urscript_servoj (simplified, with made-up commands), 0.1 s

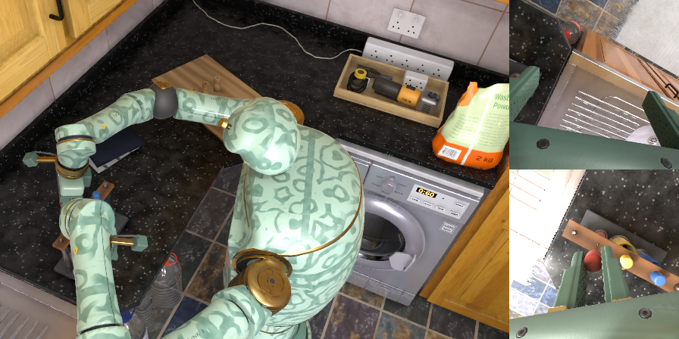R joints 100 4 -75 75 -141 116 5, 540 42 258, 25 12 -96, 44 -90 0, 16. L joints 120 56 -88 120 158 -127 112, 377 239 295, 0 0 -100, 0 100 0, 110. Torso joints 354. Base. Camera 85 732 1256, 2 -67 -75, -99 -13 9
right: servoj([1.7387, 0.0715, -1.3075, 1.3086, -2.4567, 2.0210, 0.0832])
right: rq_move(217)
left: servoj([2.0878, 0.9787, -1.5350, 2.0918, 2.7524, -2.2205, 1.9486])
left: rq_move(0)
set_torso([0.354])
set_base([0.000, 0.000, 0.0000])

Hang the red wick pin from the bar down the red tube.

right: servoj([1.6606, 0.0908, -1.3369, 1.3561, -2.4773, 1.9495, 0.1426])
right: rq_move(255)
left: servoj([2.0894, 0.9791, -1.5351, 2.0916, 2.7541, -2.2217, 1.9491])
set_base([0.000, 0.000, -0.0003])
